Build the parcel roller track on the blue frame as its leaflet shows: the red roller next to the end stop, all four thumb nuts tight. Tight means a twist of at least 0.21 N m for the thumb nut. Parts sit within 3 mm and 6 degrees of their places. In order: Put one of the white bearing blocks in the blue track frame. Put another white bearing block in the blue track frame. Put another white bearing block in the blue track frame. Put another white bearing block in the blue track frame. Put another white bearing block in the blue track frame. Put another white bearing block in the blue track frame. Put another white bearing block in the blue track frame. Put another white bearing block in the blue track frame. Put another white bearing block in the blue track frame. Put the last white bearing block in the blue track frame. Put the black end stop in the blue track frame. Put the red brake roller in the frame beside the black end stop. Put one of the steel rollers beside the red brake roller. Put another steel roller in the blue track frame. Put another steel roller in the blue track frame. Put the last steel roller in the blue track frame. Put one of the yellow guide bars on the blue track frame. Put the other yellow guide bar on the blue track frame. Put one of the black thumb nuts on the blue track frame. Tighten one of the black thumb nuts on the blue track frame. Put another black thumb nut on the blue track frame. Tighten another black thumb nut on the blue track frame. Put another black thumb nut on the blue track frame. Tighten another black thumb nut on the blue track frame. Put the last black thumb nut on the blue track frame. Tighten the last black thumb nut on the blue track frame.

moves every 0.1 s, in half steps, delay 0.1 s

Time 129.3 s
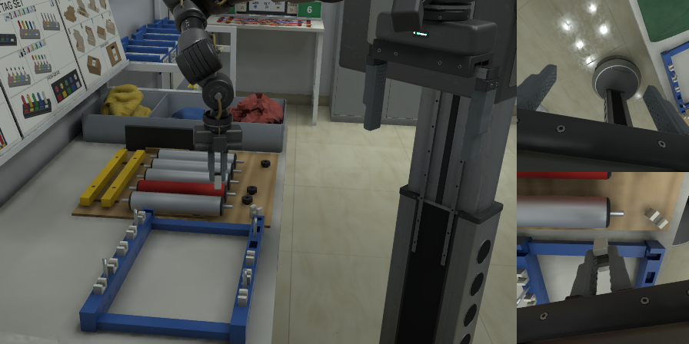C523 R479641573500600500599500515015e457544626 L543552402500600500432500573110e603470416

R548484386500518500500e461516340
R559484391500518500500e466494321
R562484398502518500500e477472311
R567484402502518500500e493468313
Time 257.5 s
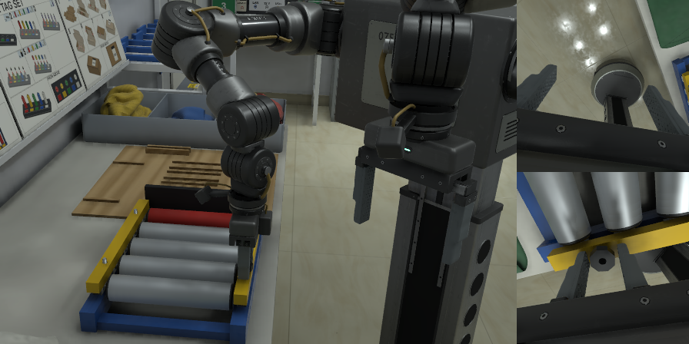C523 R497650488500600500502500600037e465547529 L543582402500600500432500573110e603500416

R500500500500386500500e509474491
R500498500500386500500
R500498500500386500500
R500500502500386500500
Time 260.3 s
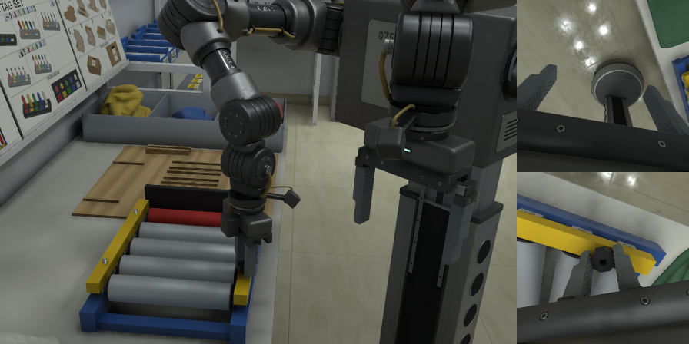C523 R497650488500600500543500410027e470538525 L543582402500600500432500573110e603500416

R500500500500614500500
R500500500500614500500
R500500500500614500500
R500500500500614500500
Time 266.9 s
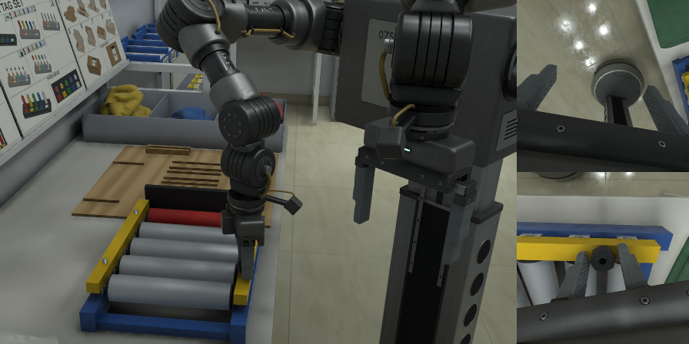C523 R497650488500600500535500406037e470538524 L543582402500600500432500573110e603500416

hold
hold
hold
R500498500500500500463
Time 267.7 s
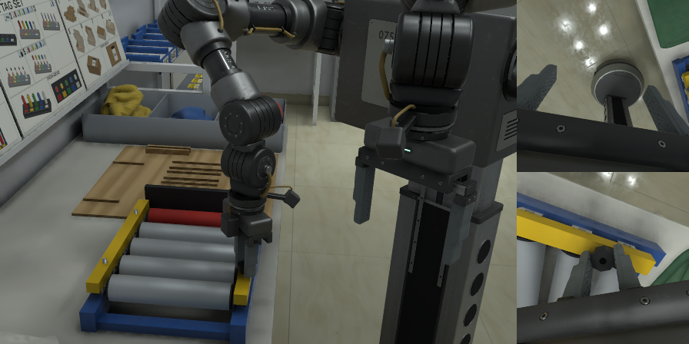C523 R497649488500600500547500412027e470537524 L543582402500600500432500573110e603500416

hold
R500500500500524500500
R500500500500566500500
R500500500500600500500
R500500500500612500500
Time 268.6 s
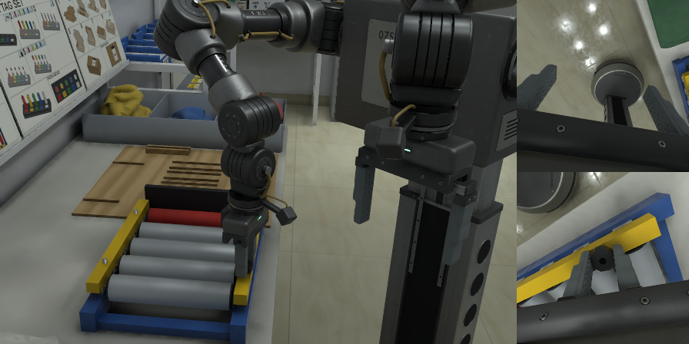C523 R497650488500600500454500411027e467544527 L543582402500600500432500573110e603500416

R500500500500614500500
R500500500500616500500
R500500500500614500500e493516507
R502500500500616500500
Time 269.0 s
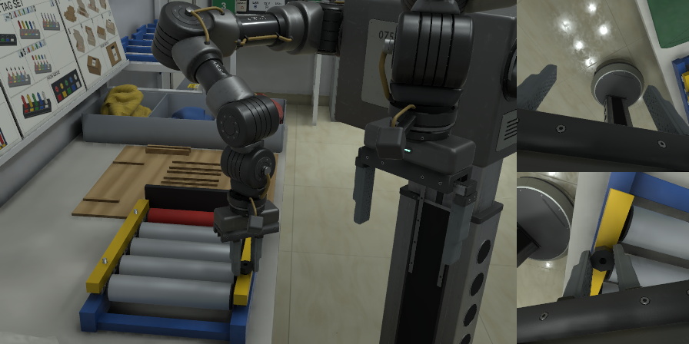C523 R497650488500600500405500469027e465549529 L543582402500600500432500573110e603500416

R502500500500616500500
R502500500500616500500
R502500500500614500500
R502500500500616500500
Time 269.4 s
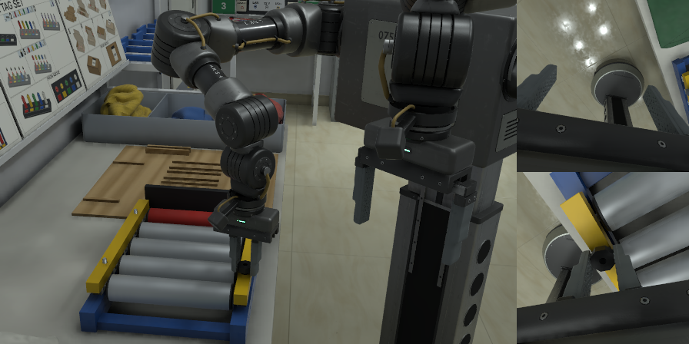C523 R497650488500600500411500545027e464553531 L543582402500600500432500573110e603500416

R502500500500614500500e500506500
R502498500500616500500e501494496
R502498500500614500500
R502498500500616500500e498508502
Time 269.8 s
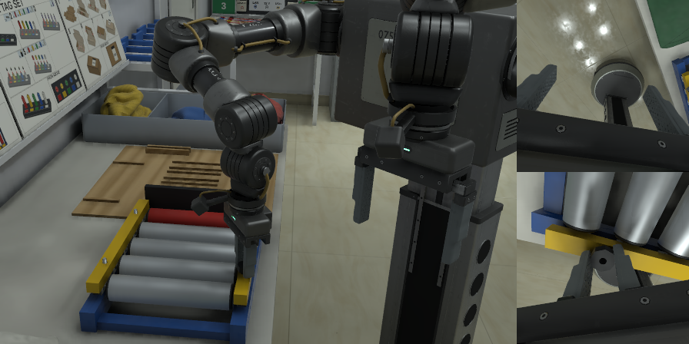C523 R497650488500600500469500595027e463555531 L543582402500600500432500573110e603500416

R502498500500616500500e502492498
R502498500500614500500
R502498500500614500500e500502500
R502498500500616500500e500494500
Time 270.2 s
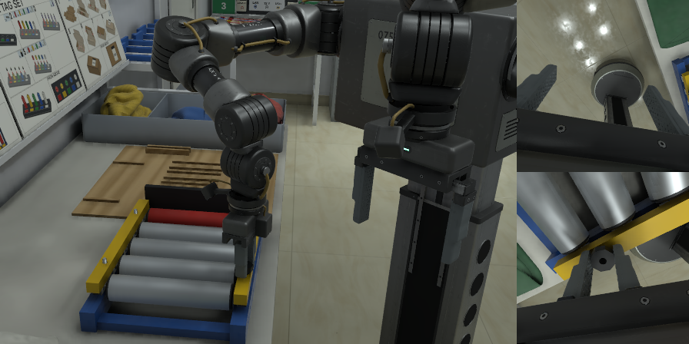C523 R497650488500600500545500589027e463555531 L543582402500600500432500573110e603500416

R502498500500616500500
R502498500500614500500e500502500
R502498500500614500500e502492498
R502498500500614500500
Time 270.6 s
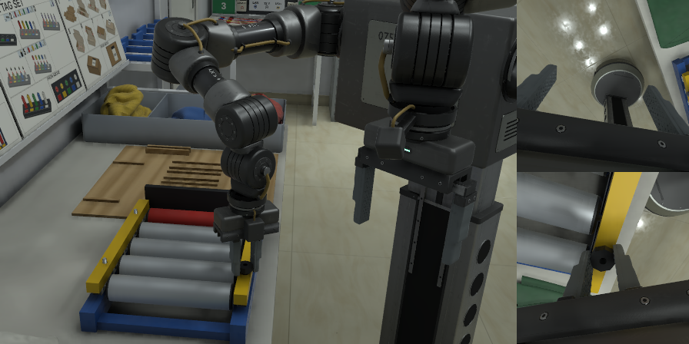C523 R497650488500600500595500531027e463556531 L543582402500600500432500573110e603500416

R502498500500592500500
R502498500500552500500
hold
hold
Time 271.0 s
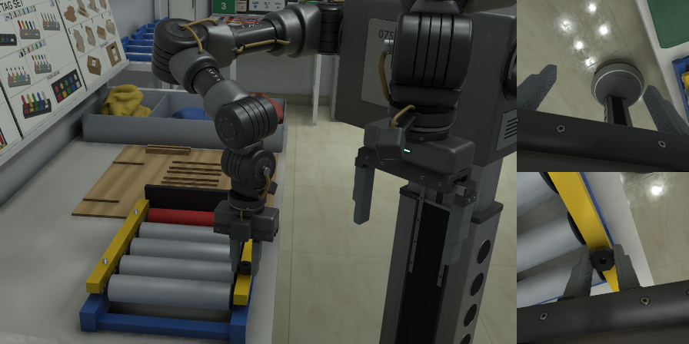C523 R497650488500600500596500471027e463556532 L543582402500600500432500573110e603500415

hold
R502498500500500500510
hold
hold
hold
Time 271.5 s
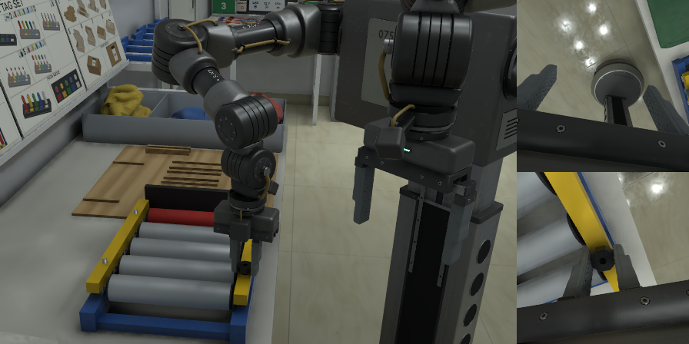C523 R497650488500600500595500470028e463556532 L543582402500600500432500573110e603500415

hold
R498500500
R498500500500476500500e500490500
R500500500500434500500
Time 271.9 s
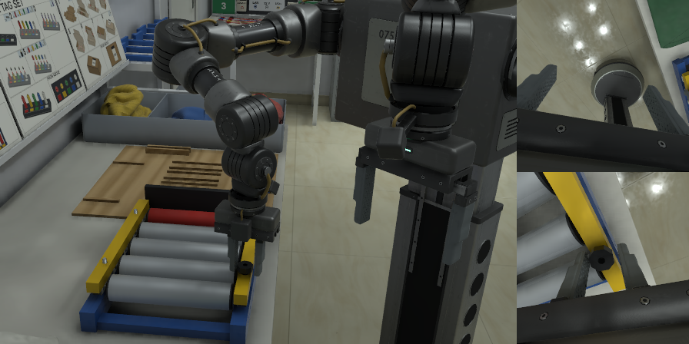C523 R498650488500600500595500470037e463556531 L543582402500600500432500573110e603500415

R500500500500400500500
R500498500500388500500e503474492
R500500502500386500500
R500498500500384500500
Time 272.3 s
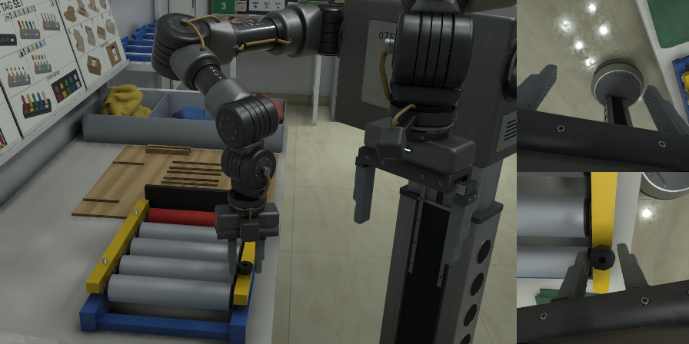C523 R497650488500600500597500526037e464553530 L543582402500600500432500573110e603500416

R500500500500386500500
R500498500500386500500e505474493
R500500502500384500500
R500500500500384500500
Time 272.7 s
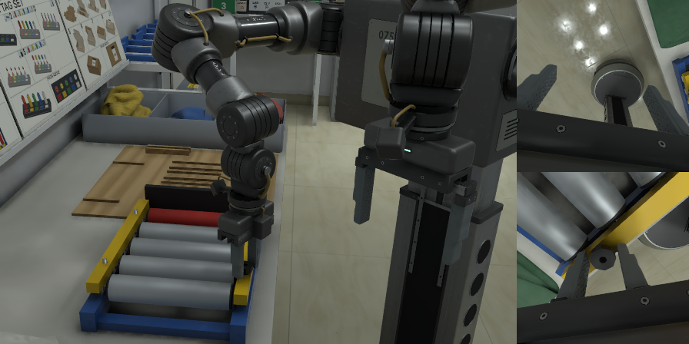C523 R497649488500600500550500587037e465548529 L543582402500600500432500573110e603500416

R500500500500384500500e509476491
R500500500500384500500
R500500500500384500500
R500500500500386500500e511476490
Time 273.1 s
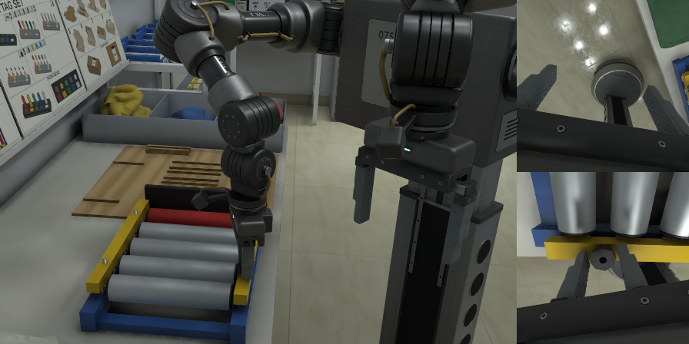C523 R497650488500600500464500593037e467543527 L543582402500600500432500573110e603500416

R500498500500386500500
R500498500500386500500
R500500502500384500500e498496502
R500500502500384500500
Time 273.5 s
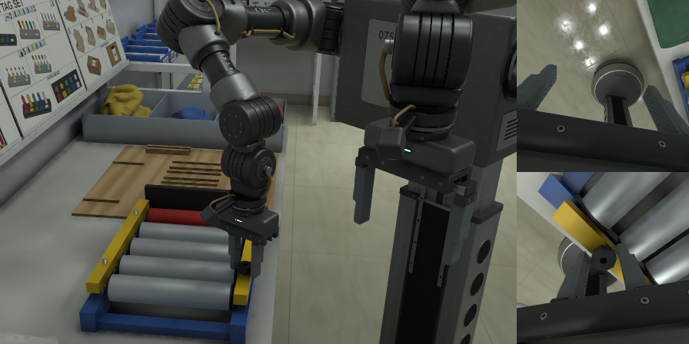C523 R497650488500600500409500541037e469539525 L543582402500600500432500573110e603500416

R500500502500386500500e495508505
R500498498500386500500
R500500500500386498500e498500502
R500500500500384500500e500500500
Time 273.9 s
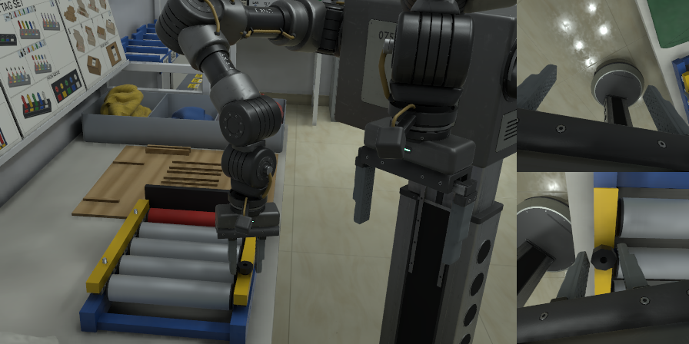C523 R498650488500600500403500474037e469540525 L543582402500600500432500573110e603500416

R500500500500384500500
R500500500500384500500e500500500
R500500500500384500500e500500500
R500500502500384500500
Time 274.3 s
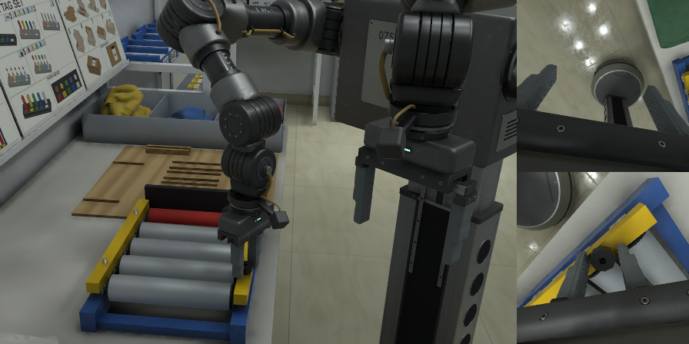C523 R497649488500600500450500413037e469539525 L543582402500600500432500573110e603500416

R500498500500386500500
R500498500500386500500
R502500500500408500500
R500500500500450500500
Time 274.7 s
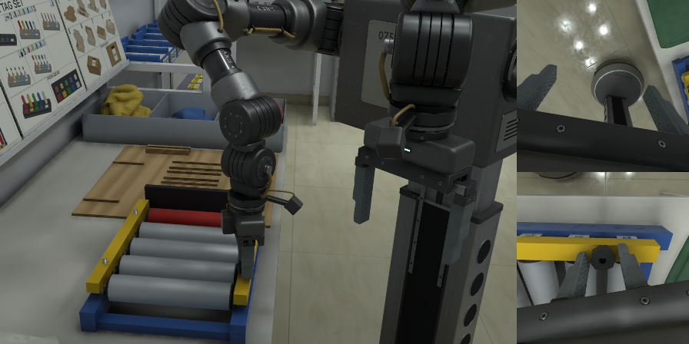C523 R497649488500600500526500403037e470537524 L543582402500600500432500573110e603500416

hold
hold
hold
R500500500500500500463
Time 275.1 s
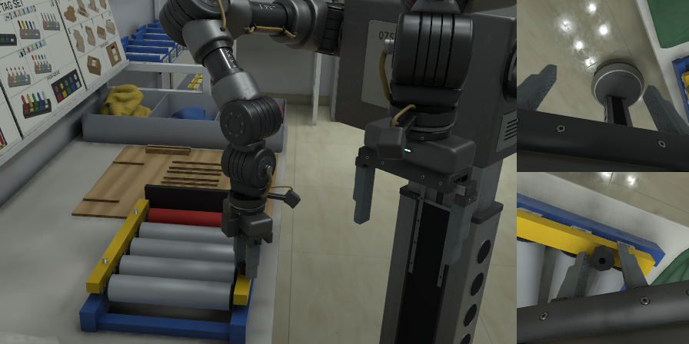C523 R497650488500600500547500412037e471536524 L543582402500600500432500573110e603500416

hold
hold
hold
hold
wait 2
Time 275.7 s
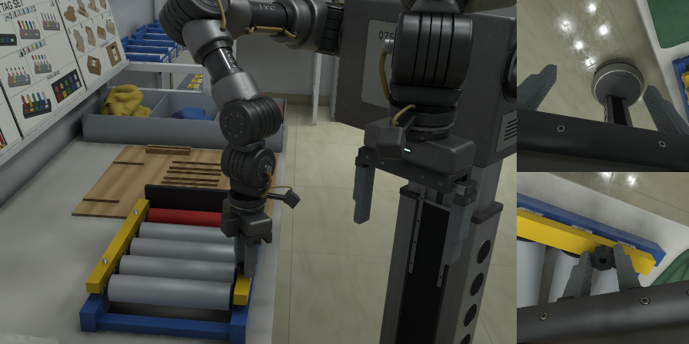C523 R497650488500600500547500412027e471536524 L543582402500600500432500573110e603500416

hold
R502500500500524500500
R502500500500568500500
R502500500500604500500
R502500500500618500500e487520510
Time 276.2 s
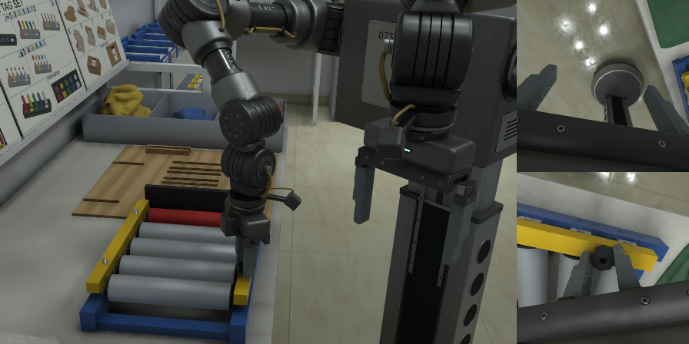C523 R497650488500600500529500404027e470537524 L543582402500600500432500573110e603500416

R502500500500622500500
R502500500500620500500
R502500500500618500500
R502500500500620500500
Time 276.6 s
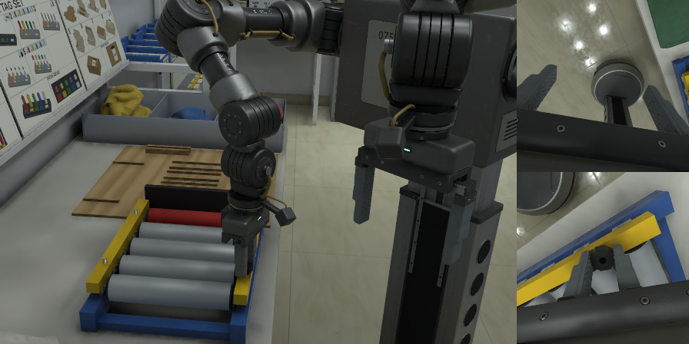C523 R497650488500600500451500413027e468542526 L543582402500600500432500573110e603500416

R502500500500620500500e489518510
R502498500500620500500
R502498500500620500500
R502498500500620500500
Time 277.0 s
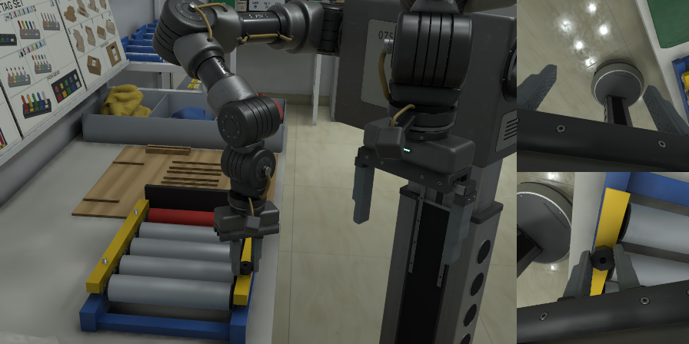C523 R497650488500600500401500486027e465547529 L543582402500600500432500573110e603500416

R502498500500620500500
R502498500500620500500e493520507
R502498500500620500500
R502498500500620500500
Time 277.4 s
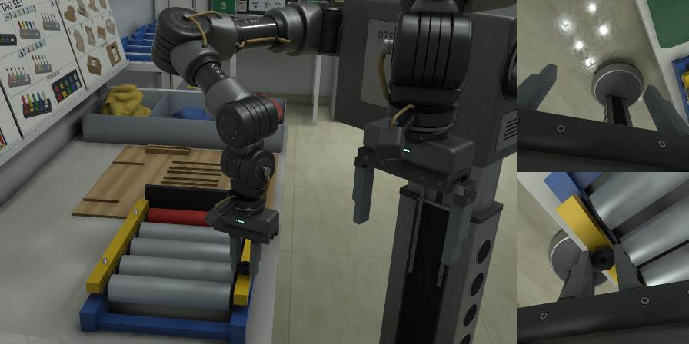C523 R497650488500600500416500554027e464551530 L543582402500600500432500573110e603500416

R502498500500620500500
R502498500500620500500e495518509
R502498500500620500500e500496500
R502498500500620500500
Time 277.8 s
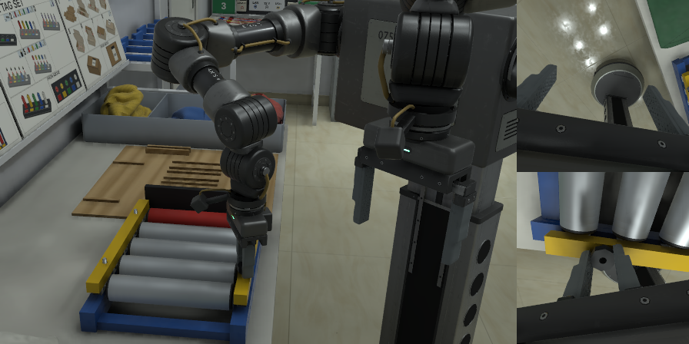C523 R497650488500600500492500600027e463555531 L543582402500600500432500573110e603500415

R502498500500620500500e498504502
R502498500500620500500e500496500
R502498500500620500500e503492493
R502498500500620500500
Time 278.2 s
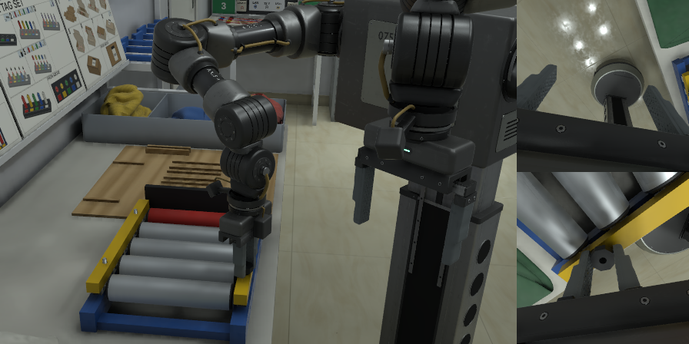C523 R497650488500600500567500574027e463555531 L543582402500600500432500573110e603500416

R502498500500594500500
R502498500500554500500
hold
hold
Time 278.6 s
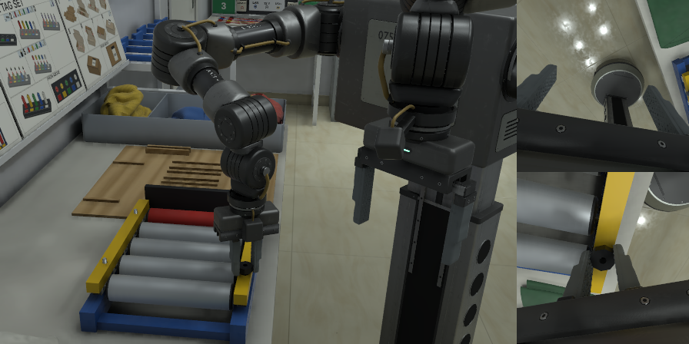C523 R497650488500600500595500531027e463557532 L543582402500600500432500573110e603500416

hold
R502498500500502500515
hold
hold
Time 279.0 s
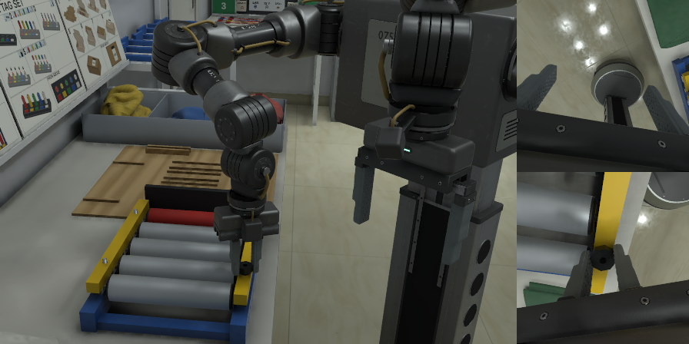C523 R497650488500600500595500530029e463557532 L543582402500600500432500573110e603500416

hold
R498486502e500478498
R498460502e500446498
R492442511e495434509
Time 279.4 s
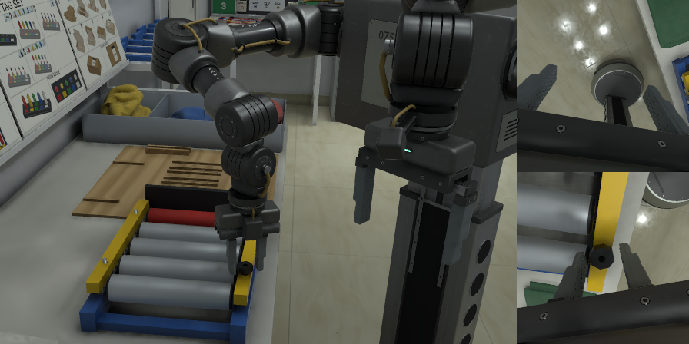C523 R497648488500600500596500530042e463556532 L543582402500600500432500573110e603500416

R484442527e486444526
R467460553
R448478576
R437498596500498500500
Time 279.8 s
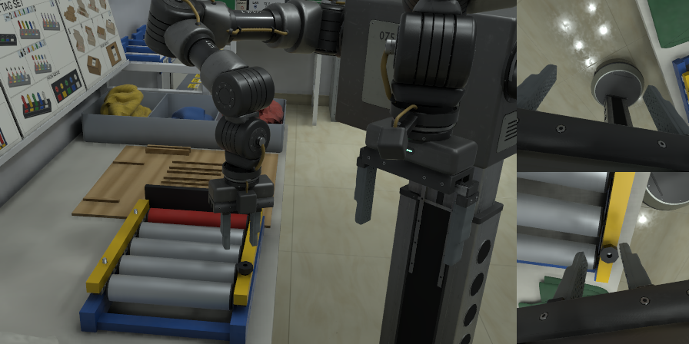C523 R493638495500600500596500530042e460545537 L543582402500600500432500573110e603500416

R432502601
R434504602502498500500
R434502602502498500500e466496616
R434504602e473496621
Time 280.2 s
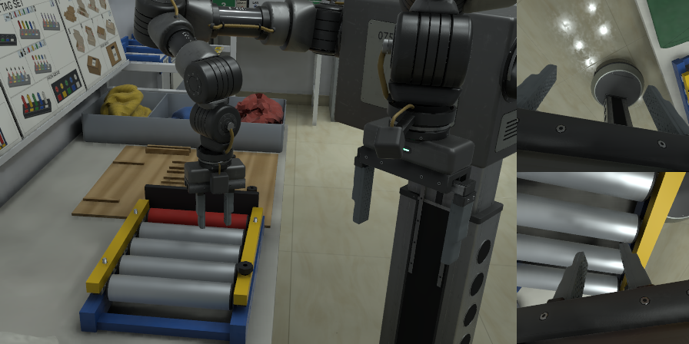C523 R480639515500600500595500531042e450544558 L543582402500600500432500573110e603500416

R434502602500498500500e481496624
R434504604500496500500
R434502604
R441506607
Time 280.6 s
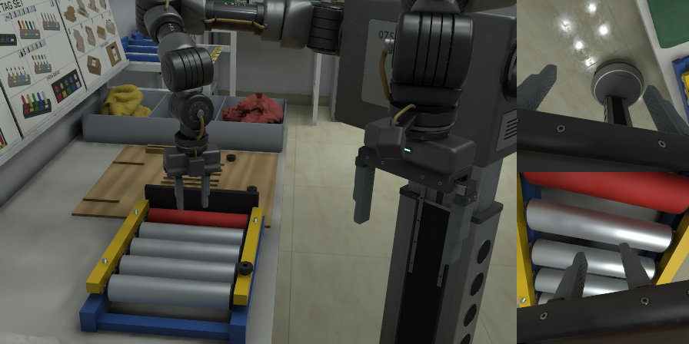C523 R465639538500600500594500533042e446544589 L543582402500600500432500573110e603500416

R447504609500498500500
R455504611
R460502615502498500500e531506621
R468504618502498502500e539506620
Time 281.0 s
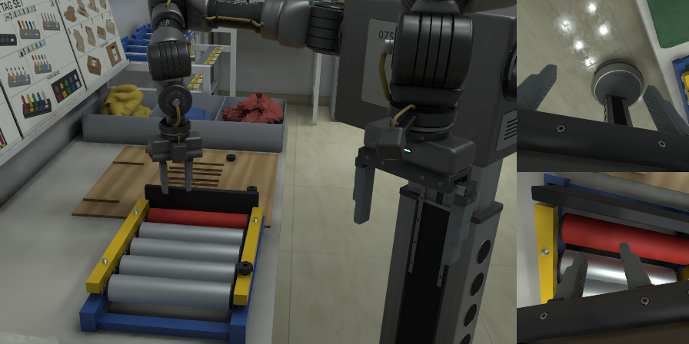C523 R456640557501600499594500534042e448546609 L543582402500600500432500573110e603500416

R475504619500498502500
R485504621500498500500
R491504622500498500500
R501502621
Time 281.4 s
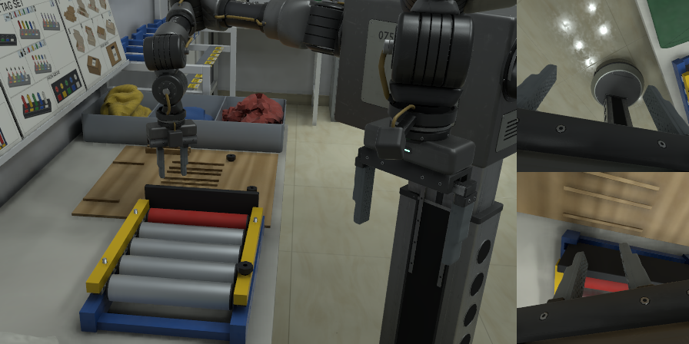C523 R451641584501600499593500536042e461550639 L543582402500600500432500573110e603500416

R509504622502496502500
R517504621
R525504616500498500500e596520589
R533504617500498500500e601500583
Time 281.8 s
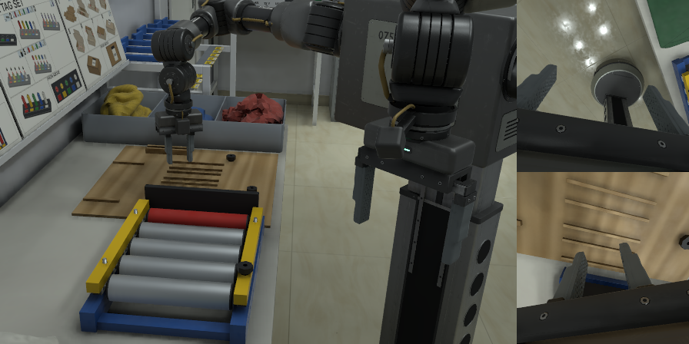C523 R454642605500600500593500537042e475555655 L543582402500600500432500573110e603500416

R539504618e601482572
R545502615e600464562 Le502500500
R548502612502498500500e596452551
R551502614e600452546
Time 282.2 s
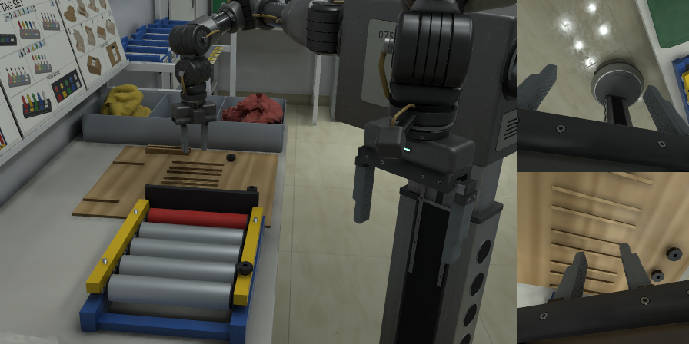C523 R461642627500600499592500538042e495553670 L543582402500600500432500573110e603500416

R550502612500498500500e600466538
R550506610500498500500e602478534
R552510612e594486525
R552518608500498500500e585494518
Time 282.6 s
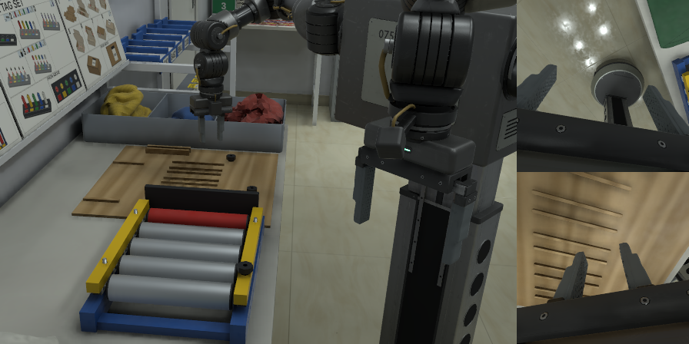C523 R473644652501600500592500540042e519545679 L543582402500600500432500573110e603500416

R549526604500496502500e577498513
R544544595e556512508
R538560583e539524507
R526566557e519536503
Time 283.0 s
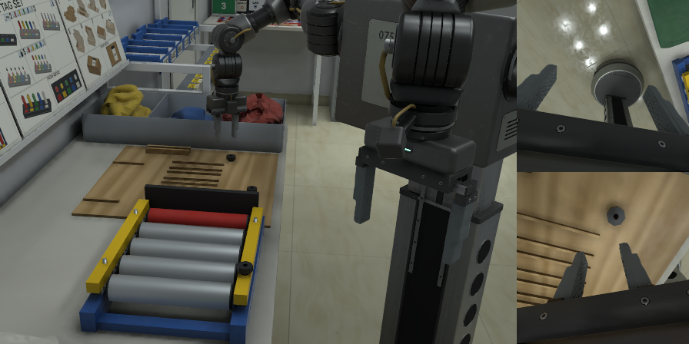C523 R481651671500600499591500542042e531547681 L543582402500600500432500573110e603500416

R515558532
R506540511
R502520502
R500506500
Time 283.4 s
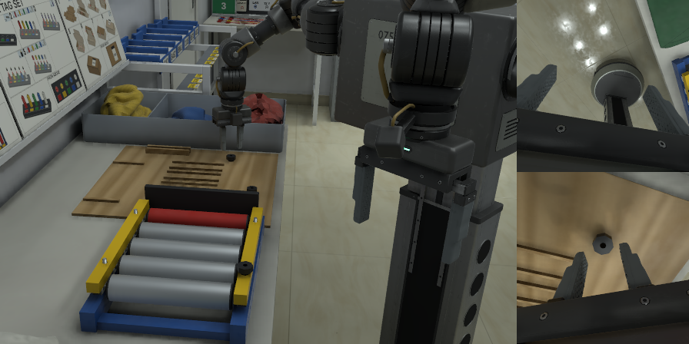C523 R483660676500600500591500542042e531552681 L543582402500600500432500573110e603500416

hold
R500500500
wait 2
R500518500
R500536500
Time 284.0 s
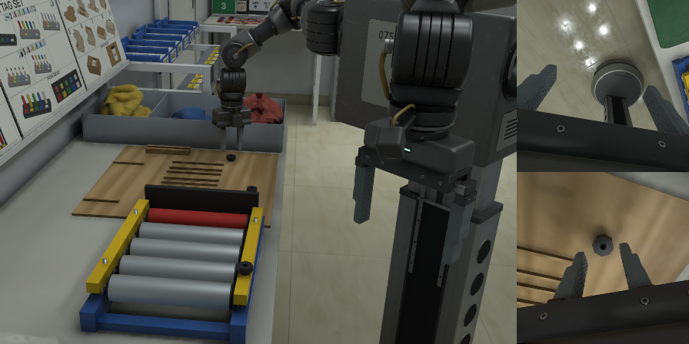C523 R483661676500600500591500542042e531552681 L543582402500600500432500573110e603500416

R500544500
R500538502
R500524500
R500508500
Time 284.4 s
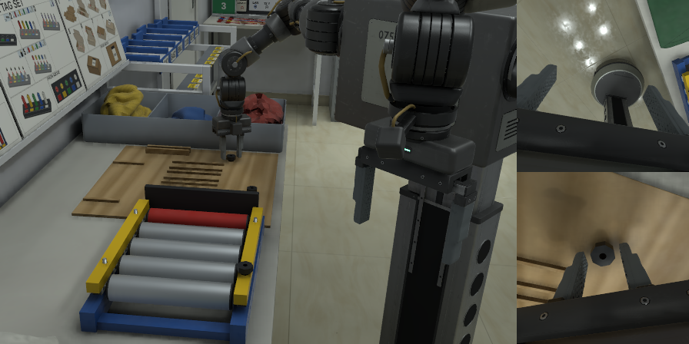C523 R483668676500600500591500542042e529557681 L543582402500600500432500573110e603500416

hold
hold
R500500500500500500460
R500500500500500500460
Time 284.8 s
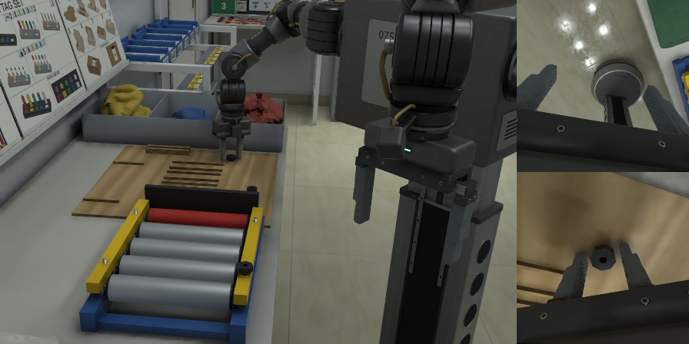C523 R483669676500600500591500542042e528558680 L543582402500600500432500573110e603500416

R500500500500500500460
R500500500500500500467
hold
hold
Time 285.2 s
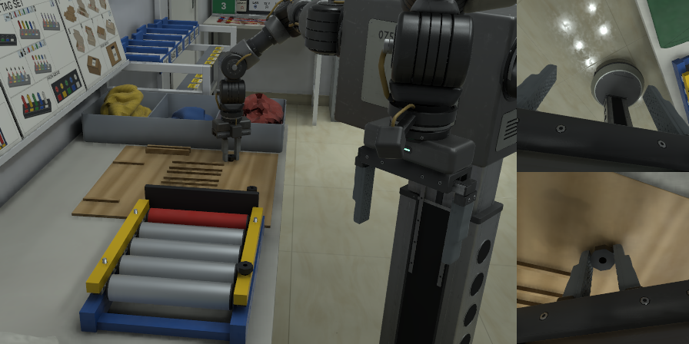C523 R483669676500600500591500542027e528558680 L543582402500600500432500573110e603500416

R500486498
R499460496
R496432486e513458504
R490410473e510450501 Le502500500
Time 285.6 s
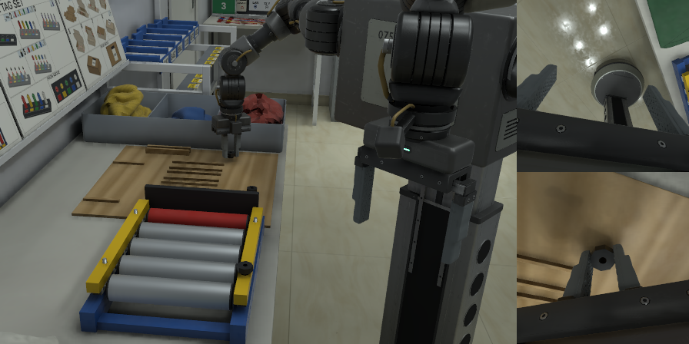C523 R483664675500600500591500542027e529555681 L543582402500600500432500573110e603500416

R484408456500494498500e498454498
R478420443500486498500e483456496
R474442433500474498500e473470496
R474460431500466500500
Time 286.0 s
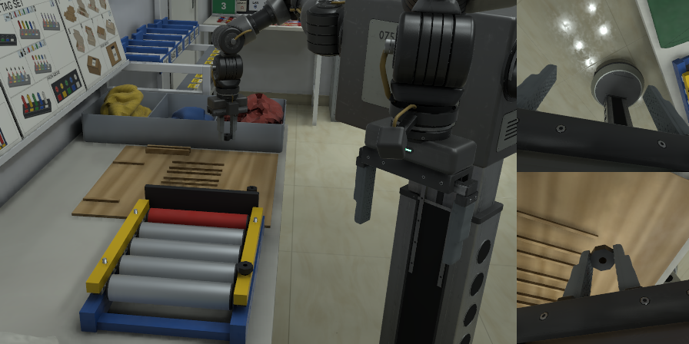C523 R480648666500600500588500547027e529546681 L543582402500600500432500573110e603500416

R471472425500460500500
R468478420498460500500
R465484412498460500500
R464490404500458500500
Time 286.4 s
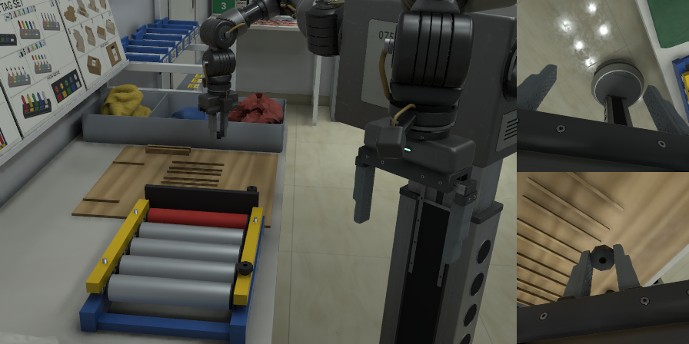C523 R473642649500600500570500571027e518543678 L543582402500600500432500573110e603500416

R461494398500458500500e409518471
R459496395500458498500e404526467
R459498395500460500500
R460498393500458500500
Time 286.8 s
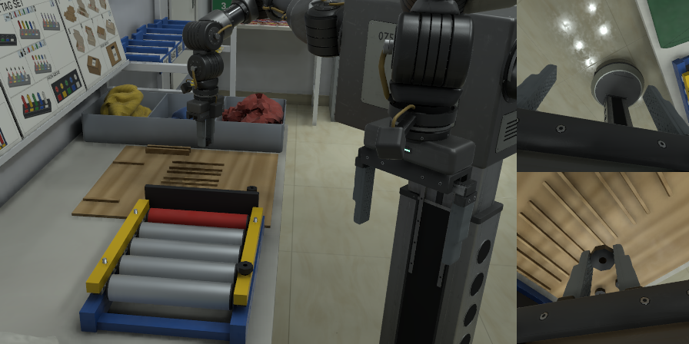C523 R466641631500600500550500586027e504546674 L543582402500600500432500573110e603501416

R462498390500458500500
R462496386500460500500
R462496386500460500500
R463498386500462500500
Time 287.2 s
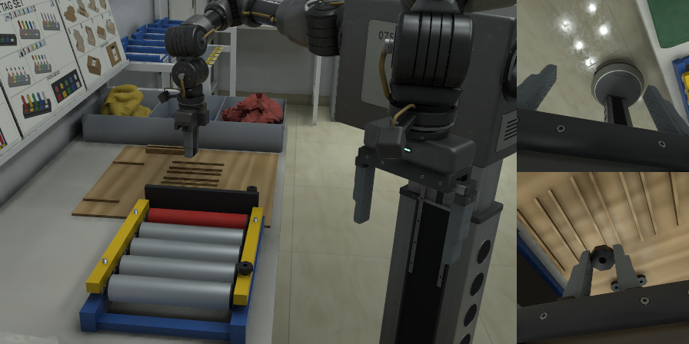C523 R459640610500600500524500597027e484550663 L543582402500600500432500573110e603500416

R465498384498462500500
R465496384498464500500
R468496389500464500500e426516406
R471498393500462500500e431506399
